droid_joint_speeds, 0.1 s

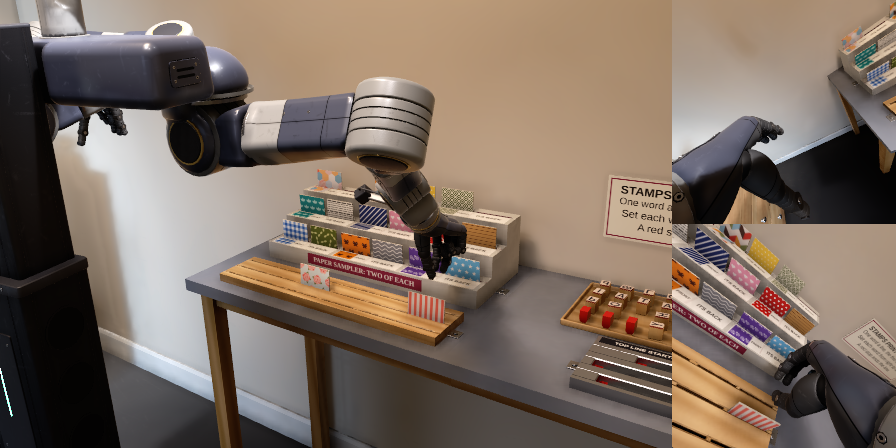R joints 95 95 -120 111 42 -25 57, 419 -421 104, 10 -1 -99, 98 -15 11, 13, tips 15 33 125, 24 61 126, 6 61 125, -10 40 65, -22 40 58. L joints -24 109 70 121 -80 -102 -95, 371 349 320, 0 0 -100, -100 0 0, 96, tips 15 12 123, 21 -106 124, 4 -106 125, -13 -107 122, -28 -104 102. Torso joints 572. Base. Camera -625 -808 589, 82 47 -33, 48 -88 -5

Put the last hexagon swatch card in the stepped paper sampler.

[0.20, -0.05, -0.21, 0.12, -0.27, 0.09, 0.08, 0.86, 0.000, 0.000, 0.000, 0.000, 0.000, 0.000, 0.000, 0.000, 0.000, 0.000, -0.002, 0.011, 0.000, 0.000, 0.000, 0.00, -0.01, 0.01, 0.00, 0.01, 0.01, 0.00, 0.00, 0.000, 0.000, 0.000, 0.000, 0.000, 0.000, 0.000, 0.000, 0.000, 0.000, 0.000, 0.000, 0.000, 0.000, 0.000, 0.003, 0.000, 0.000, 0.00]
